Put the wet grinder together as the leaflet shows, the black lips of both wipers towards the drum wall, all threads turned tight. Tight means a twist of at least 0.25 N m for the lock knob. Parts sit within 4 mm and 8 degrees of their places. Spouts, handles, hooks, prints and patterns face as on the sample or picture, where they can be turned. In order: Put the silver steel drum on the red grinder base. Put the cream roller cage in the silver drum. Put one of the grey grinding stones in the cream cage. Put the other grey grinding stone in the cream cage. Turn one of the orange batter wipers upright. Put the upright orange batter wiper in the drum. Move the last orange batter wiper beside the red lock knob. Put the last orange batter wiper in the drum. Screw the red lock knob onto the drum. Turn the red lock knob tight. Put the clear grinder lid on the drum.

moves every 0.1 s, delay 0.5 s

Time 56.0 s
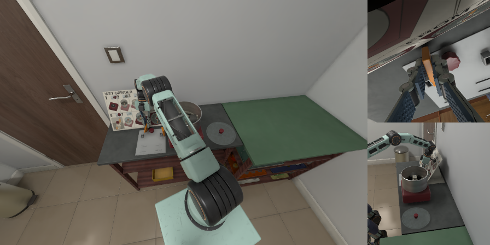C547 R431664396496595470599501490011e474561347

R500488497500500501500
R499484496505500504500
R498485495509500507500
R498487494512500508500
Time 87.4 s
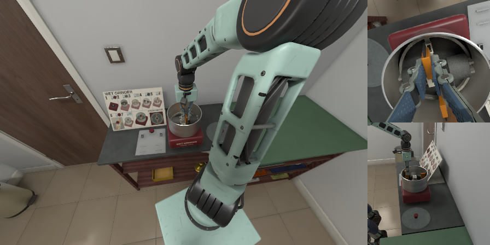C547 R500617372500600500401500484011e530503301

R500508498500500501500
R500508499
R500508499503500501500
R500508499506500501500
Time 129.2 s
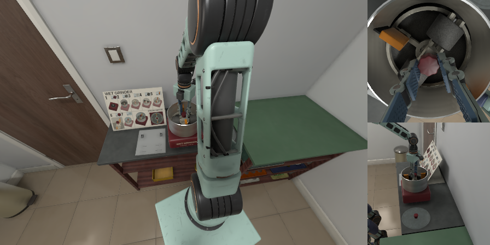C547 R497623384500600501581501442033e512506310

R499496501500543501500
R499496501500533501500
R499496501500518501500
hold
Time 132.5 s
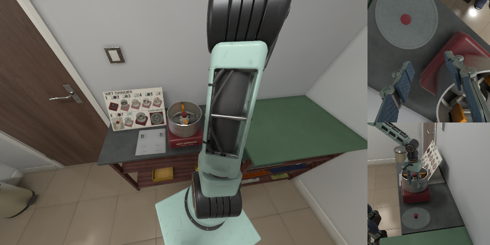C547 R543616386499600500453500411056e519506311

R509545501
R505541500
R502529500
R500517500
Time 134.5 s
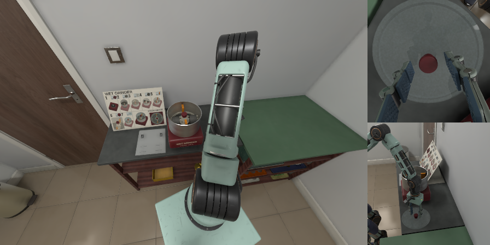C547 R564665387500600499453500412056e532528339

R500500500500500500460
R500500500
hold
R500500500500500500460
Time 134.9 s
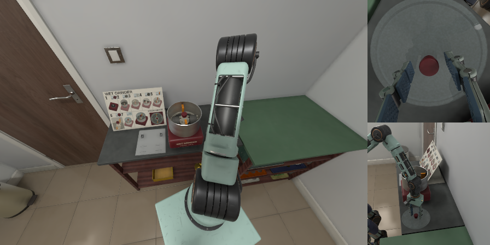C547 R564667388500600500453500412056e532529340

R500500500500500500460
R500500500500500500466
hold
hold
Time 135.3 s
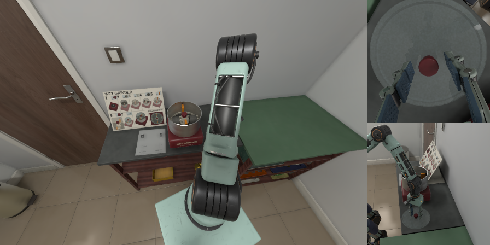C547 R564667387500600500453500412055e532529340

hold
hold
R500493500
R500485500
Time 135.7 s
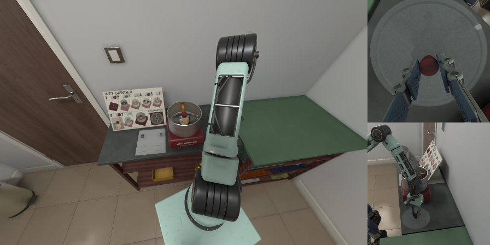C547 R564667387500600500453500412030e532529340

R500471500e498484485
R499460500
R499451500
R497448500
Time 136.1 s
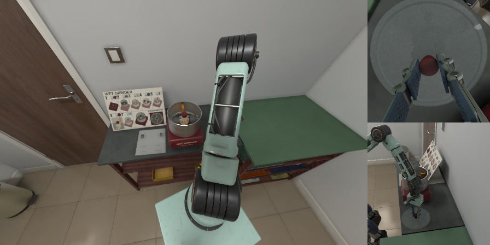C547 R564667387500600500453500412030e532529340

R496447500500500501500
R495447500
R494449499
R490448500
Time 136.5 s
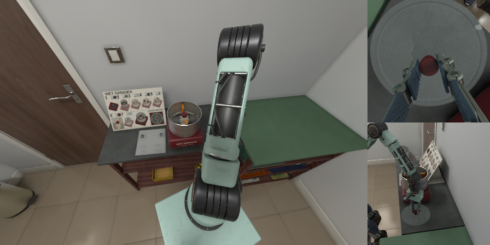C547 R563655387500600500453500412030e530522334

R485450499
R480454499
R470464499
R459474499
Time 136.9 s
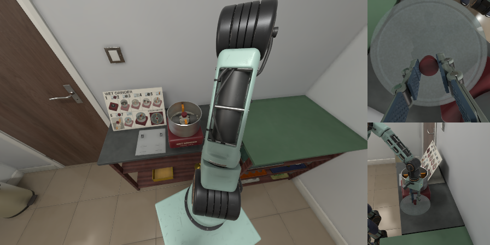C547 R562632388500600500453500412030e526513323

R452488499
R449497499
R448501498
R449501498
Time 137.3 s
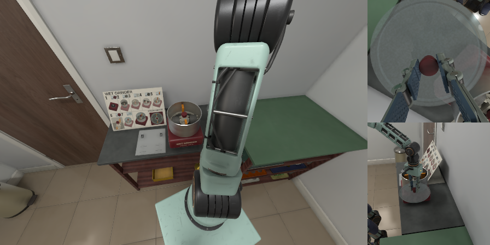C547 R556610387500600500453500412030e522506312

R448501498
R449501498
R451503498
R456504499
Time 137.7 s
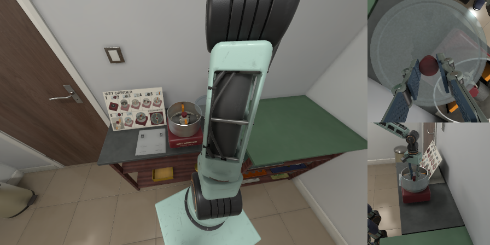C547 R535603386501600500453500411030e517503305

R470505499
R483504500
R493503500
R498501500
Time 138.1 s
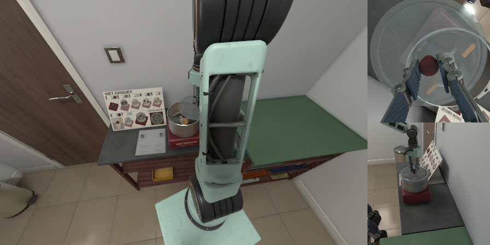C547 R512603385500600500453500412030e512502302

hold
hold
R501503500
R501506500
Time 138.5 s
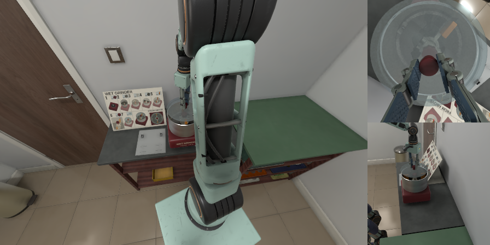C547 R498606384500600500453500412030e508503303

R502508500
R502508500
R501509501
R500509501
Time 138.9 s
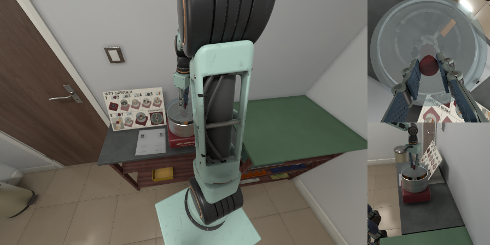C547 R497606385500600500453500411030e508503303

R500508500
R500507500
R500504499
R500501500
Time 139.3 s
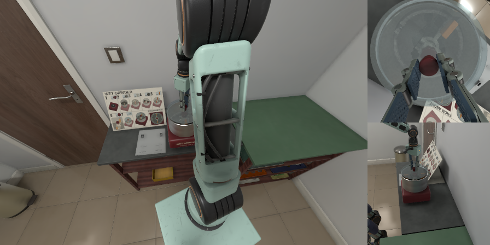C547 R498610385500600500453500411030e508504304

R500501500
hold
R500501500500500500520
hold
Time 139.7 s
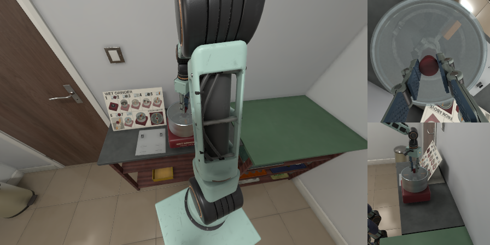C547 R498613385500600500453500412030e507504306

hold
hold
hold
hold
R500496500
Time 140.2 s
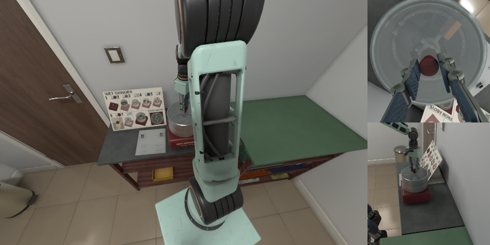C547 R498614385500600500453500411037e507504306

R500489500
R500480500
R500472500
R500469500
R500470499
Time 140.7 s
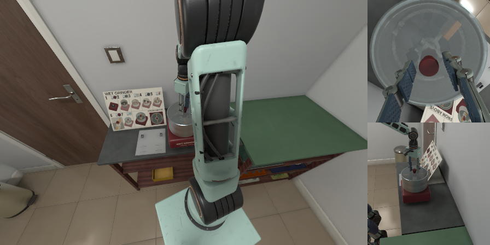C547 R498614385500600500453500411050e507504306

R500477500
R500487500
R500495500
hold
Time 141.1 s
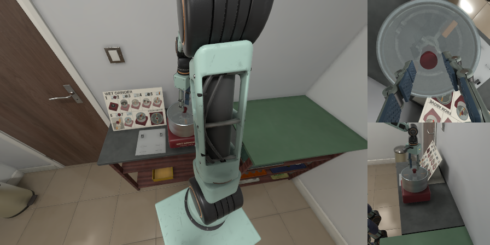C547 R498605385500600500453500411050e508503303

hold
hold
hold
hold
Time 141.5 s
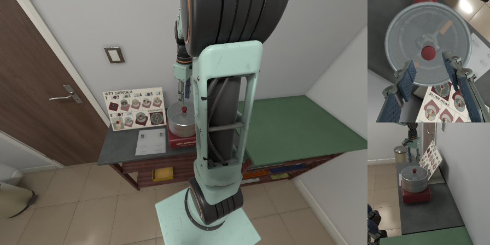C547 R498595385500600500453500411050e509502300

hold
hold
hold
hold
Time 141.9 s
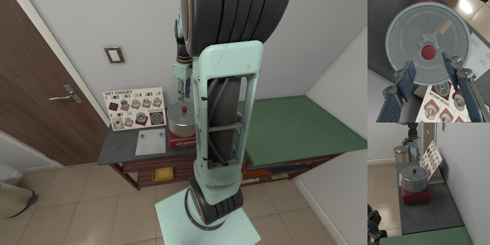C547 R498595385500600500453500411050e509502300

hold
hold
hold
hold
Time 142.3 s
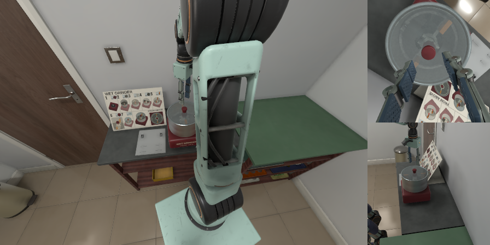C547 R498595385500600500453500411050e509502300

done
